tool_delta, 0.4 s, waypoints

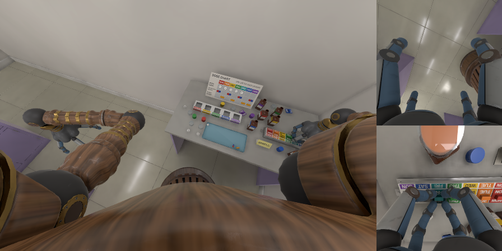R 731 800 301, 0 100 0, -39 0 92, 26, tips 0 -22 178, 21 -1 178, -1 24 178, -23 1 178. L -682 776 287, 0 100 0, 67 0 74, 195, tips 0 110 179, 110 0 179, 0 -110 179, -110 0 179. Camera 848, 0 90 45, 100 0 0

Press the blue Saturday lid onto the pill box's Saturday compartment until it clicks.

R470541473495502532504t500498500i503501501m501501500r498499500 L500499500
